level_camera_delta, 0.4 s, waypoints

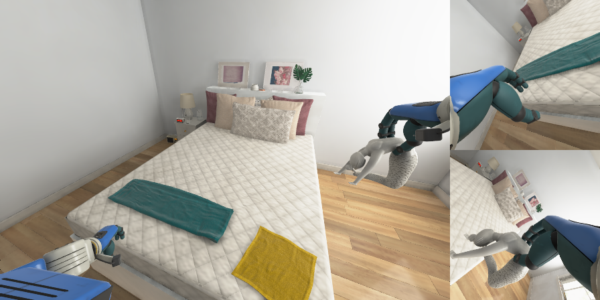R 407 177 360, 26 91 31, 3 -33 94, 25, tips 15 23 124, 21 64 125, 4 63 125. L -373 576 339, -4 99 16, 25 17 -95, 60, tips 15 -9 124, 22 -84 125, 4 -84 125. Base. Head 20 29. Camera 857, 0 48 88, 100 0 0

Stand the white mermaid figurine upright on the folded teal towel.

R503500499500500500485t504536486i499473488m501490496 L502499499500500500501t500500500i500501500m500500500 B500556501
